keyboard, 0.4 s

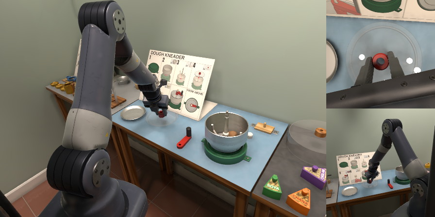R -68 552 852, 14 91 39, 95 0 -33, 31. Base. Camera 1390, -6 53 85, 99 11 0

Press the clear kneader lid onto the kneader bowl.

> d31 r81 s28 e8 x31
